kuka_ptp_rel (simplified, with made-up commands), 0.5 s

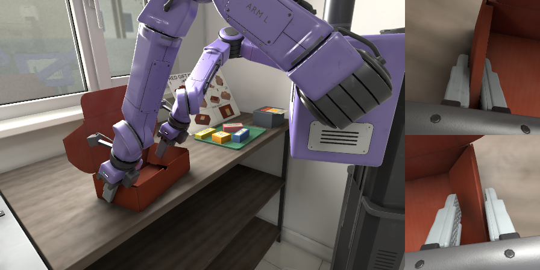R joints 109 8 59 100 -86 -80 -47, 519 6 59, 52 -10 -85, -20 -98 0, 32. L joints 135 1 1 111 -27 7 -167, 563 228 29, 51 -7 -86, -18 -98 -3, 13. Torso joints 716. Base. Camera 155 660 382, 30 -89 -35, -95 -31 -4

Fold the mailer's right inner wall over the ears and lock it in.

R: PTP_REL {A1 -0.30, A2 1.44, A3 -1.81, A4 1.73, A5 -2.24, A6 1.51, A7 0.46}
R: GRIP(14.2)
L: PTP_REL {A1 0.17, A2 -0.21, A3 0.02, A4 0.16, A5 0.12, A6 0.03, A7 0.05}
L: GRIP(0.0)
